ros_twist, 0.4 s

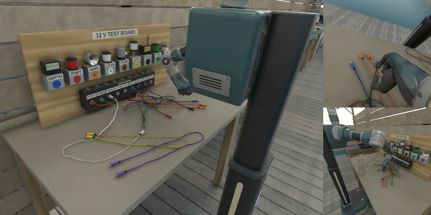R 393 -391 85, 7 -38 -92, -98 16 -14, 15, tips 17 26 106, 17 68 108, 7 44 74, -10 40 66, -22 39 60. Base. Camera -169 574 557, 53 -71 -46, -78 -62 5

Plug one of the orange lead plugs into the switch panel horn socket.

twist: {linear: {x: -0.099, y: -0.028, z: -0.066}, angular: {x: 0.21, y: 0.16, z: -0.95}}
gripper: {position: 0.015}
thumb: {thumb_x: 0.000, thumb_y: 0.000, thumb_z: 0.000}
index: {index_x: 0.000, index_y: 0.000, index_z: 0.000}
middle: {middle_x: 0.000, middle_y: 0.000, middle_z: 0.000}
ring: {ring_x: 0.000, ring_y: 0.000, ring_z: 0.000}
little: {little_x: 0.000, little_y: 0.000, little_z: 0.000}
cmd_vel: {linear: {x: 0.000, y: 0.000}, angular: {z: 0.000}}
